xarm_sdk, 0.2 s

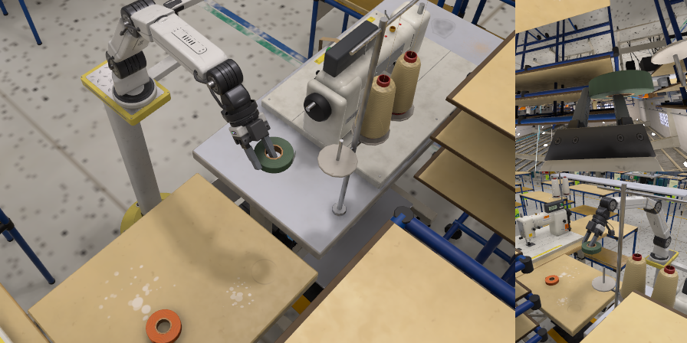R 737 -88 381, 63 -7 -77, 11 99 0, 32. Camera 1189 -581 1294, -39 41 -82, 72 69 0
arm.set_servo_cartesian([737.5, -88.3, 381.1, -179.9, 39.7, 173.8])
arm.set_gripper_position(396)

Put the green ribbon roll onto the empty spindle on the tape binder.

arm.set_servo_cartesian([746.7, -56.3, 399.1, -179.9, 39.7, 175.8])
arm.set_gripper_position(2)
